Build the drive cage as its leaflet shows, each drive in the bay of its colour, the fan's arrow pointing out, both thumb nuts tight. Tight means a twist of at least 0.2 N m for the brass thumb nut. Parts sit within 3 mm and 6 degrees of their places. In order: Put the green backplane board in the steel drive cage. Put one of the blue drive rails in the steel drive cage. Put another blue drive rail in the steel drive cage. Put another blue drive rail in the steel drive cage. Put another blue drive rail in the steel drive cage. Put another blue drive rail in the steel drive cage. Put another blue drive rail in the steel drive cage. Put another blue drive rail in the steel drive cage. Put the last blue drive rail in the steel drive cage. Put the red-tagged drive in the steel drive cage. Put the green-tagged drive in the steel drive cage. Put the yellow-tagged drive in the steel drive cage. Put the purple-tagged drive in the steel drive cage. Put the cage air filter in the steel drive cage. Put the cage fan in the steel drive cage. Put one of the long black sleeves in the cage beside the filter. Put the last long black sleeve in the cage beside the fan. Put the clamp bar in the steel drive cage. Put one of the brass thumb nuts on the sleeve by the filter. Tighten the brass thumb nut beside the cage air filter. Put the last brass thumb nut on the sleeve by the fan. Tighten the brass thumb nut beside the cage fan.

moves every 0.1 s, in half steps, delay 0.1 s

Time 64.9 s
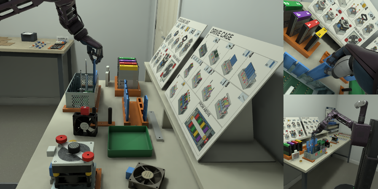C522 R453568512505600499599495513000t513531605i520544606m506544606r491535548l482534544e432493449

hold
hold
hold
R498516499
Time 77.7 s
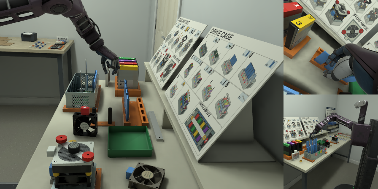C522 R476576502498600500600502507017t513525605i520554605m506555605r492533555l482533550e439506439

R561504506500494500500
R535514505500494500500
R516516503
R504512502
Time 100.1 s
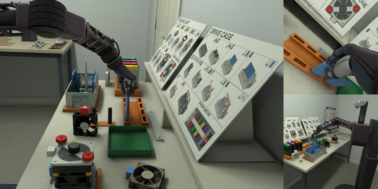C522 R492587473496600499599504510004t512531605i520547606m505548605r492534555l482533550e441516414

Rt500505500m500495500
Rt500503499i499497499m500499499
Rt501508497i498496498m500498498r500500499l500500499
R497486501t501510496i498495498m500497498r500500497l501500498
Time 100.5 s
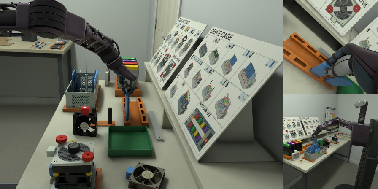C522 R492587473496600499599504510001t512532605i520545606m505546605r492534555l482533550e441516414

R497462501m500496498
R497432501i499494498l501500498e492462489
R497408501r500500498l500500498e488450488
R496390500e486448487
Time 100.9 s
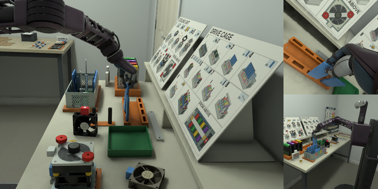C522 R492573473497600500599503510000t512532605i520544606m506546605r492534552l483533547e440510413

R495384502e485448489
R486384507r500500498l500501498e484448492
R474388514500502500500e483448499
R451402526e483452503
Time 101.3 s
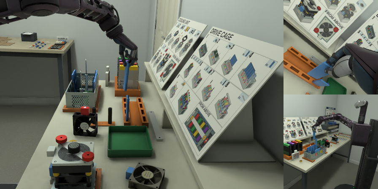C522 R488550474497600500600503509000t512532605i520544606m506546605r492534550l482534545e436499411

R429422538499502497500e479444512
R410448546499502497500r499501499l500501499e475440519
R401470551499504497500e472436531
R396486553501504498500e472440540
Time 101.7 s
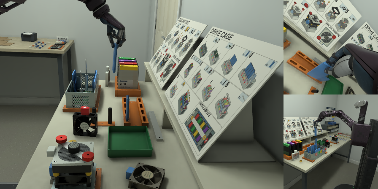C522 R474541482499600500600501508000t512532605i520544606m506546605r491534549l482534544e432487415

R393496554501504498500e468440549
R393500554499504497500e467444557
R393500554499504497500e458442566
R395504555499504497500e453446573
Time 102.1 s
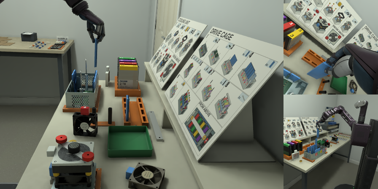C522 R453541493501600500600499505000t512532605i520544606m506546605r491535549l482535544e425475427

R395510555501504498500e449452580
R401526551501502498500e458470582
R410548546501502498500
R430570536501502498500
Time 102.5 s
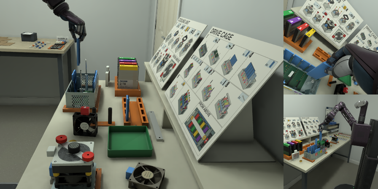C522 R433546503503600500600496502000t512532605i520544606m506546605r491535549l482535544e416469443

R453586525
R476584513
R489570506500500500500t502509497m499495498r500501499
R496544500
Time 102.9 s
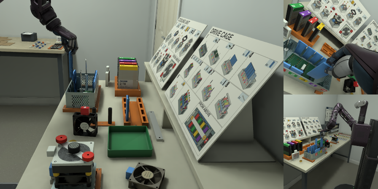C522 R427562506504600500600496502000t512532605i520544606m505546605r491535548l482535544e417476456

R498520499
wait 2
R497498501
hold
R497500505499500497500
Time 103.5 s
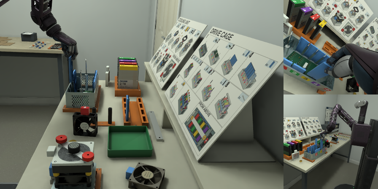C522 R427564506504600501600496502000t512532605i520544606m505546605r491535548l482535544e418477457

R496504509498500495500e487498518
R495506511499500493500
R496504509499502493500
R497506505
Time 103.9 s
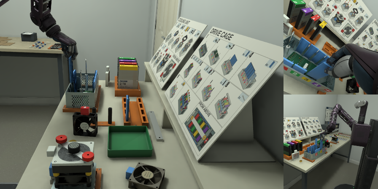C522 R426565508508600500600492502000t512532605i520544606m505546605r491535548l482535544e416478461

R499510502e511516505
R499512502
R500512500
R498508499
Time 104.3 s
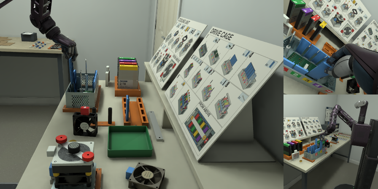C522 R427567508509600499600491501000t512532605i520544606m505546605r491535548l482535544e417480462

hold
hold
hold
R499492502
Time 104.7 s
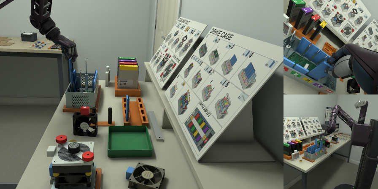C522 R426568508509600500600491501000t512532604i520544606m505546605r491535548l482535544e418480462

R498482499
R499482493
R498490486
R499496488
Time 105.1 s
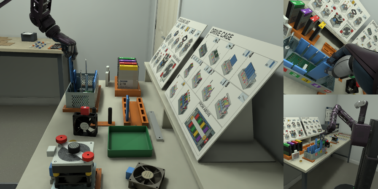C522 R427565506509600500600491501000t512532605i520544606m505546605r491535548l482535544e417478459

hold
hold
hold
R498502508501498503500
R500506513502496505500
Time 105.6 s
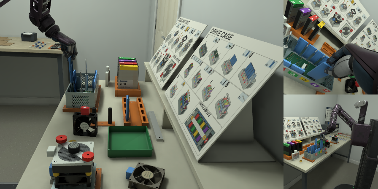C522 R427565506508600500600492501000t512532605i520544606m505546605r491535548l482535544e418478459

R499510513502496505500
R499514506
R499514502
R498512499
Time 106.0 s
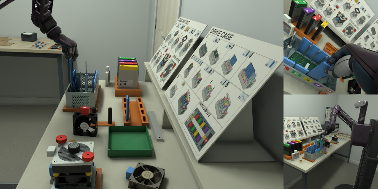C522 R427567508506600501600494503000t512532605i520544606m505546605r491535548l482535544e419480459

hold
R497504501
hold
hold
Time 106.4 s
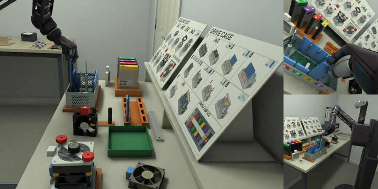C522 R427569508506600501600494503000t512532605i520544606m505546605r491535548l482535544e419481460

hold
R498498499
R498502499
R497516501
R497534501
R499548502503500499500
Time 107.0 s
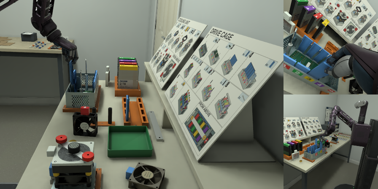C522 R427573508506600501600494503000t512532605i520544606m505546605r491535548l482535544e420483462

R498558499e520548518
R498560499e526558514
R498554499e523554513
R498542499e517544510
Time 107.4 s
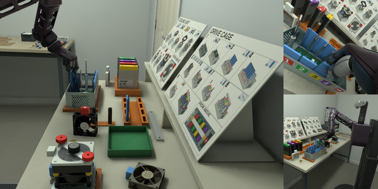C522 R427583508506600502600494503000t512532605i520544606m505546605r491535548l482535544e425494465

R497530501t501507499i499496499m500497499e516534503
Rt500502500i500499500m500499500e508518502
Rt500499500i500501500m500501500
Rt500497499i500504500m500503500
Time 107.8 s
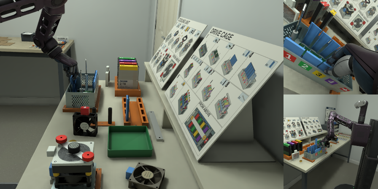C522 R427587508506600502600494503002t512531605i521545606m505546606r491535548l482535544e426498466

Rt500495499i500506499m500505499
Rt500493500i500512500m500508500r500499503l500499502
Rt500496500i500507500m500505500l500498503
Rl501498503
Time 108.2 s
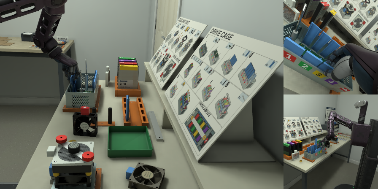C522 R427587508506600502600494503016t512525605i521554606m505553605r491534550l482533546e426498466

Rr500500502l501499502
hold
R498500499i499499499r500500502l500500502
hold
Rr500500502
Rl500500501
Rr500500502
hold
R500488500
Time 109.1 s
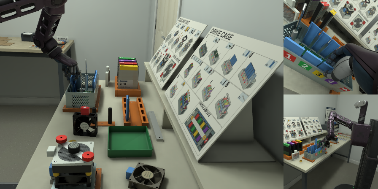C522 R427587508506600502600494503016t512525604i519553605m505554605r492534555l482532550e426498466

R500466500
R504438495
R512414488
R530410474499498502500e498434428
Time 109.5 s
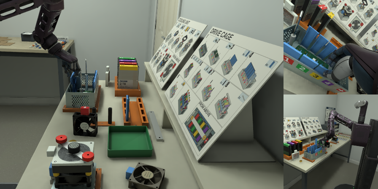C522 R428577507506600502600494503016t512525604i519553605m505554605r492534555l482532550e426490460

R550422459
R569444446498498504500i500501500
R582470439498498504500
R586488434498496504500e521502402
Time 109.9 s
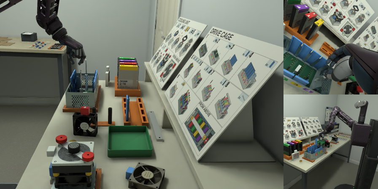C522 R439565498504600501600496505016t512525604i519554605m505554605r492534555l482532550e429483441

R587496432
R586498434499498502500e522530400
R586498434498498504500e524550396
R586498434498498504500e520556401
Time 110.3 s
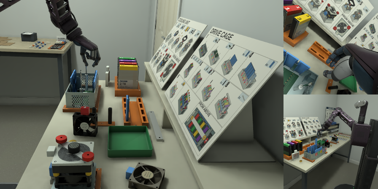C522 R457564485501600501600498507016t512525604i519554605m505554605r492534555l482532550e433489421

R587500432499496502500e512556408
R589500433499496502500e507556419
R586498434e503554433
R583502435499498502500e501554445
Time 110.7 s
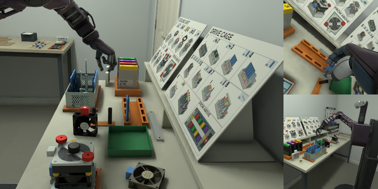C522 R475564471499600500600501509016t512525604i519554605m505554605r492534555l482532550e435500404

R580510438499498502500e500546458
R569528446499498502500
R552550460
R531562477500498500500
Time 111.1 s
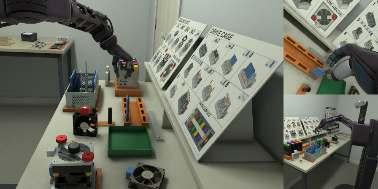C522 R490568459497600500599503510016t512525604i519554605m505554605r492534555l482532550e435508399

R513558491e507538499
R504540497e505534498
R497518501
hold
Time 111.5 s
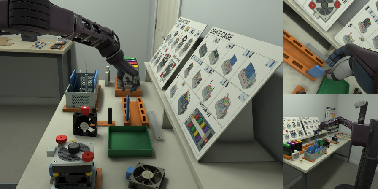C522 R493579456496600500599504511016t512525604i519554605m505554605r492534555l482532550e436514399

hold
hold
R499512502
R500526504498502499500
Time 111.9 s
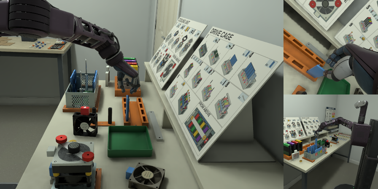C522 R493579457497600500599503511016t512525604i519554605m505554605r492534555l482532550e436514399

R500534504
R498532504t500505500i500496500m500495500
R497524501
R496518500t500505500m500495500
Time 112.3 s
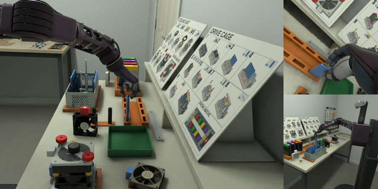C522 R494585457497600499599503510012t512527604i520553605m505551605r492534555l482532550e438517401

R497508501500500500500t500505500i500496500m500495500
Rt500504500m500495500
Rt500505500i500496500m500495500
Rt500500499i500496500m500500499
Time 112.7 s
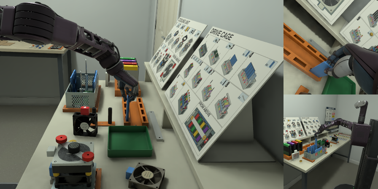C522 R494587457497600499599503510003t512532605i520548605m505546606r492534555l482532550e438518401

Rt500500499i500496500m500500499
R497486501i500495500
R497462501t501505499i500500499m500497499
R497430501t501511497i499499498m500495498r500500498l501501499e492466489
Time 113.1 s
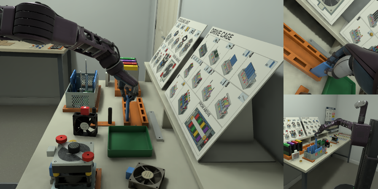C522 R494584457497600499599503510002t512531604i520544606m505546605r492534555l482532550e437517400

R497404501l501500498e488454488
R495388502t501508497i499497499r500500498l501500498e487452490
R495382502t501507498r500500498l500500498e486454491
R486384507r500500498l500500498e485454493
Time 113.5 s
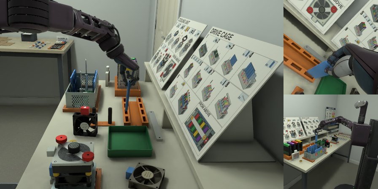C522 R493566457497600499599503510000t513533604i519547605m506546605r492534553l482533548e435507398

R471388515t500507498r500500498e486454498
R449400529r500500498l501501498e486452502
R427424543499498497500e481444507
R411450553r500500498e480438515
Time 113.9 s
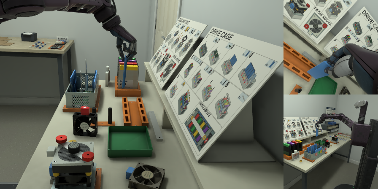C522 R484544462498600499599502511000t513533604i519546605m506545605r492534550l483534545e432497399

R400474557499498497500e481442522
R395490559501498498500r500501498l500501499e481442531
R393498558501498498500e482444538
R395500559501498498500e479440550
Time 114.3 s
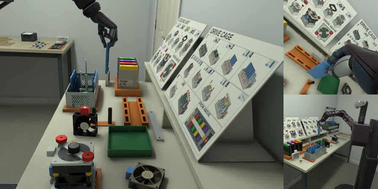C522 R467540472500600500599500512000t513533604i519546605m506545605r492535549l482534544e428485405

R395502559499498497500e476440562
R395504559499498497500e475446568
R395510559501498498500e468444578
R401526556501498498500e471458586
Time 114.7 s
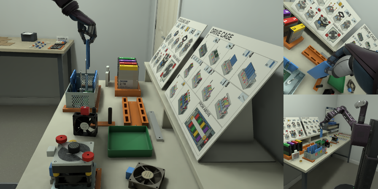C522 R446541484503600499599498513000t513533604i519546605m506545605r492535548l482535544e423474419

R410548551e483478594
R430570542500498500500
R453586529500498500500
R475586515
